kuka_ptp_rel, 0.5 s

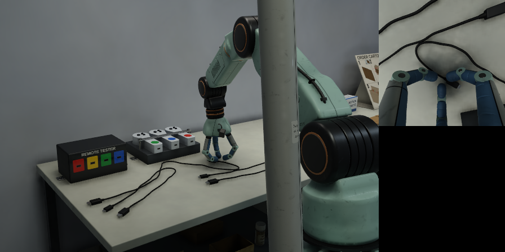R joints 16 47 73 -4 58 -46, 542 -186 14, -12 -7 -99, 83 54 -14, 19, tips 0 -18 133, 15 9 133, -15 8 132. Torso joints 258. Base. Camera -467 661 525, 78 -56 -29, -58 -82 1

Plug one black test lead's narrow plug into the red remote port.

PTP_REL {A1 0.02, A2 0.44, A3 -0.11, A4 -0.05, A5 -0.36, A6 -0.22}
GRIP(19.7)
